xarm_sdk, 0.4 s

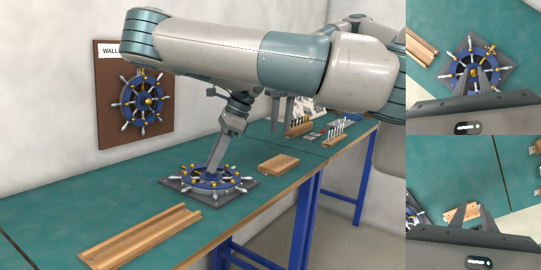R 498 -181 891, 0 0 -100, -47 -88 0, 40. L 512 167 838, 23 25 -94, 74 -67 0, 25. Base. Camera -37 809 1186, 65 -71 -29, -73 -68 4
right.set_servo_cartesian([498.1, -181.5, 891.3, -179.8, 0.1, -27.8])
right.set_gripper_position(266)
left.set_servo_cartesian([511.6, 166.7, 838.4, 180.0, -20.2, 47.6])
left.set_gripper_position(166)
base.move(0.0, 0.0, 0.0)

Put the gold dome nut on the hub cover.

right.set_servo_cartesian([498.1, -181.7, 891.3, -179.9, 0.1, -27.8])
left.set_servo_cartesian([511.4, 166.5, 836.7, 179.9, -20.2, 47.5])
left.set_gripper_position(266)
base.move(0.1, 0.1, 0.0)
